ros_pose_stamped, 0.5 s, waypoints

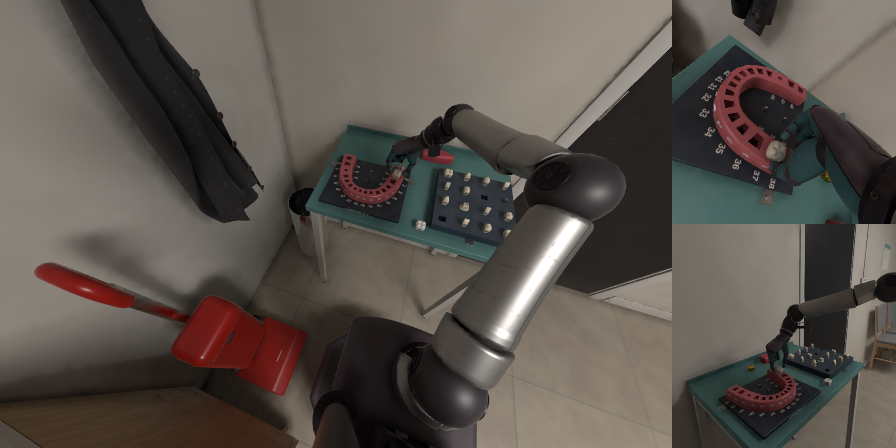R 638 175 871, 0 0 -100, 12 99 0, 23, tips 15 21 124, 16 72 125, 7 44 65, -10 42 57, -22 41 52. Base. Camera 10 178 1416, 52 19 -83, 34 -94 0
pose: {position: {x: 0.6380, y: 0.1754, z: 0.8713}, orientation: {x: -0.060, y: -0.998, z: 0.002, w: 0.002}}
gripper: {position: 0.0228}
thumb: {thumb_x: 0.0153, thumb_y: 0.0205, thumb_z: 0.1243}
index: {index_x: 0.0156, index_y: 0.0724, index_z: 0.1254}
middle: {middle_x: 0.0066, middle_y: 0.0442, middle_z: 0.0654}
ring: {ring_x: -0.0103, ring_y: 0.0421, ring_z: 0.0574}
little: {little_x: -0.0217, little_y: 0.0410, little_z: 0.0518}
base: {forward: 0.0000, left: 0.0000, turn_left: 0.000}

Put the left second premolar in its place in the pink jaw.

pose: {position: {x: 0.6256, y: 0.0853, z: 0.9038}, orientation: {x: -0.233, y: -0.973, z: -0.001, w: -0.001}}
gripper: {position: 0.0220}
thumb: {thumb_x: 0.0154, thumb_y: 0.0208, thumb_z: 0.1243}
index: {index_x: 0.0156, index_y: 0.0728, index_z: 0.1254}
middle: {middle_x: 0.0066, middle_y: 0.0435, middle_z: 0.0732}
ring: {ring_x: -0.0103, ring_y: 0.0404, ring_z: 0.0651}
little: {little_x: -0.0211, little_y: 0.0391, little_z: 0.0588}
base: {forward: 0.0000, left: -0.0002, turn_left: 0.000}
